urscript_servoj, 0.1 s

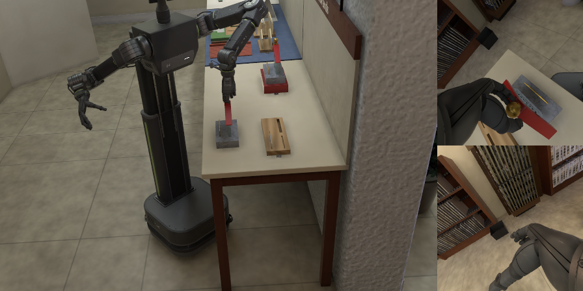R joints -55 18 82 135 80 -60 73, 234 -512 314, 79 39 -47, 27 -91 -30, 81, tips 13 -10 103, 18 89 104, 3 90 105, -11 90 102, -24 88 86. L joints 116 28 -127 121 94 -52 40, 382 78 228, -34 35 -87, -60 63 49, 34, tips 13 -16 105, 20 -62 105, 5 -62 105, -9 -34 55, -18 -33 49. Torso joints 869. Base. Camera 1879 -1162 1246, -66 51 -55, 65 76 -7
servoj([-0.9625, 0.3164, 1.4250, 2.3511, 1.3970, -1.0486, 1.2770]) # right
rq_move(0) # right
set_thumb([0.013, -0.010, 0.103]) # right
set_index([0.018, 0.089, 0.104]) # right
set_middle([0.003, 0.090, 0.105]) # right
set_ring([-0.011, 0.090, 0.102]) # right
set_little([-0.024, 0.088, 0.086]) # right
servoj([2.0316, 0.4847, -2.2199, 2.1127, 1.6353, -0.9064, 0.6994]) # left
rq_move(148) # left
set_thumb([0.013, -0.016, 0.105]) # left
set_index([0.020, -0.062, 0.105]) # left
set_middle([0.005, -0.062, 0.105]) # left
set_ring([-0.009, -0.034, 0.055]) # left
set_little([-0.018, -0.033, 0.049]) # left
set_torso([0.869])
set_base([0.000, 0.000, 0.0000])

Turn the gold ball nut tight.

servoj([-0.9617, 0.3147, 1.4219, 2.3504, 1.3952, -1.0470, 1.2747]) # right
servoj([2.0461, 0.4940, -2.2380, 2.1419, 1.5697, -0.9696, 1.3793]) # left
rq_move(147) # left
set_thumb([0.013, -0.015, 0.105]) # left
set_middle([0.005, -0.063, 0.105]) # left
set_little([-0.018, -0.033, 0.050]) # left
set_torso([0.870])
set_base([0.000, 0.000, -0.0005])
